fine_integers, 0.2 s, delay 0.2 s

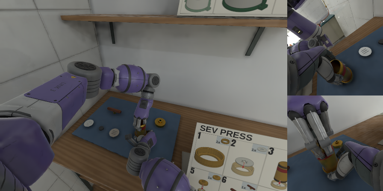R 429 261 27, 36 67 -65, 88 -48 0, 39, tips 16 9 125, 15 81 125, 6 45 63, -10 44 56. L 434 273 106, 1 0 -100, 98 21 1, 47, tips 20 -15 125, 24 -77 125, 5 -76 125, -11 -43 56. Base. Camera 107 47 574, 68 43 -59, 54 -84 0
42869,26051,2720,-21623,-12849,-9960,3867,1570,930,12454,1520,8105,12518,602,4490,6264,-1005,4353,5576,43357,27284,10621,19640,24427,28,4713,1976,-1455,12459,2352,-7696,12541,536,-7641,12505,-1071,-4334,5566,0,0,0

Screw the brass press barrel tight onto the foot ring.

42861,26055,2725,-21617,-12854,-9960,2139,1378,3165,12151,1724,6096,12207,601,4492,6255,-1003,4313,5575,43312,27235,10620,19346,24658,18,3271,1178,-4660,11659,2208,-5999,12224,615,-6087,12087,-1075,-4342,5568,-1,-5,0
